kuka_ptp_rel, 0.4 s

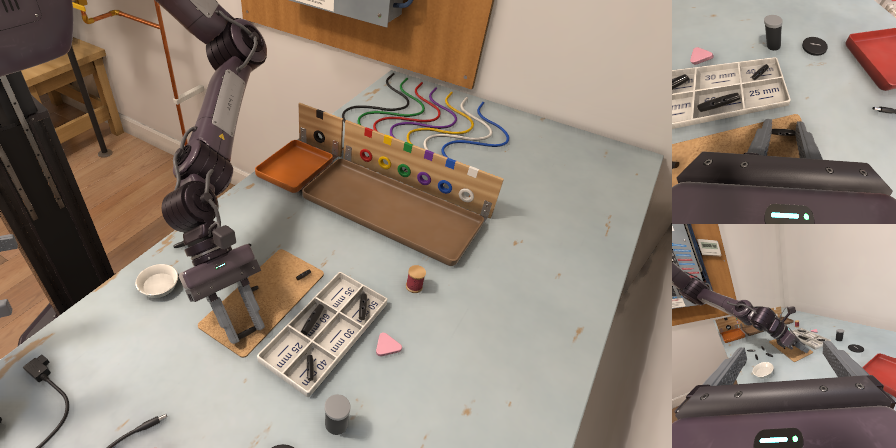R joints -1 78 -48 115 9 38 -134, 395 -147 965, 39 92 -8, 92 -39 1, 110. L joints 29 34 -66 91 1 -48 -117, 572 84 801, 71 -12 -70, -16 -99 0, 34. Torso joints 770. Camera 985 -156 1455, -50 53 -68, 71 71 3

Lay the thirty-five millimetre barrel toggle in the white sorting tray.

R: PTP_REL {A1 -0.01, A2 0.01, A3 0.00, A4 0.05, A5 0.00, A6 -0.05, A7 -0.02}
L: PTP_REL {A1 -0.46, A2 3.25, A3 4.24, A4 4.12, A5 -4.11, A6 -2.99, A7 3.04}
L: GRIP(1.0)
